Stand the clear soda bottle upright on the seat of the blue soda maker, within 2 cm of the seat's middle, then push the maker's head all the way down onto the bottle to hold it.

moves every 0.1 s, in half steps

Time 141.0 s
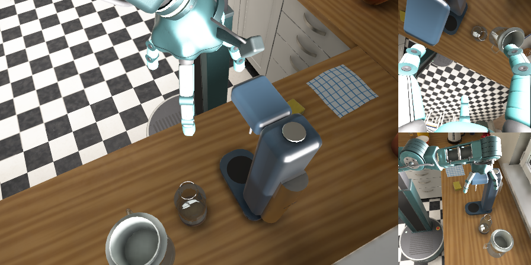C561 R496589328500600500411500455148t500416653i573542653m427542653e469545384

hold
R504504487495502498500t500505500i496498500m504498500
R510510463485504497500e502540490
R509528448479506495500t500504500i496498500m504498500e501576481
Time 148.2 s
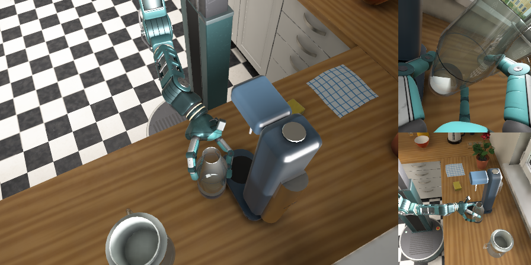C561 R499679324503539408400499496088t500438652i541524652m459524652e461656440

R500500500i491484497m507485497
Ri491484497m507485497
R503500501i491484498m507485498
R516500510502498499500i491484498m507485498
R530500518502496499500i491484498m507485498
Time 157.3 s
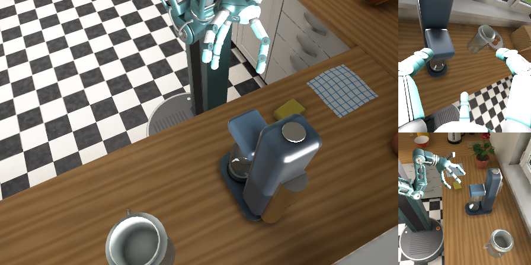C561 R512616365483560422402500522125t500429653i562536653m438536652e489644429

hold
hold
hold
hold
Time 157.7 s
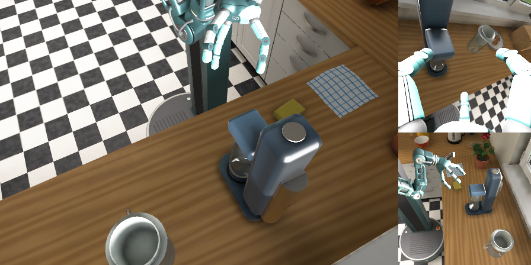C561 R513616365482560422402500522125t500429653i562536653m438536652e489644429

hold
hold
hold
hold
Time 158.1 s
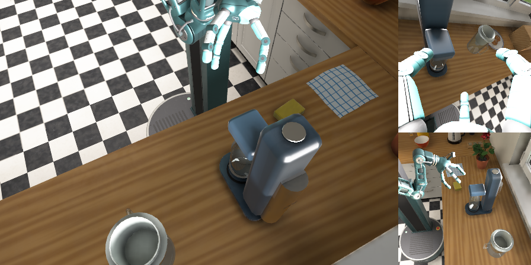C561 R513616365482560422402500522125t500429653i562536653m438536652e489644429

done
